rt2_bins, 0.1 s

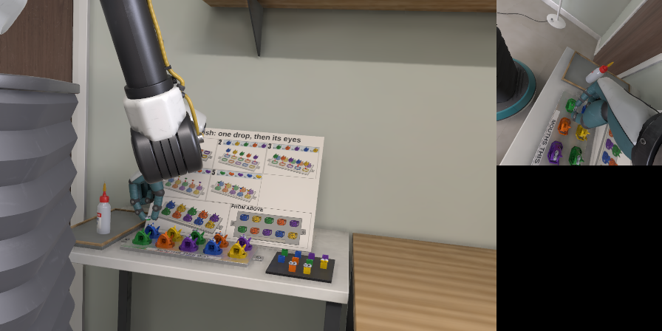R 394 -265 77, -17 -10 -98, 50 85 -18, 5, tips 15 33 125, 16 61 125, 6 44 71, -10 41 63, -21 39 57. Base. Camera -623 -263 336, 97 -21 -13, -21 -98 6

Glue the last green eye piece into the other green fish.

0 129 131 124 129 124 140 255 128 128 128 128 128 128 128 128 128 128 128 128 128 128 128 128 128 128
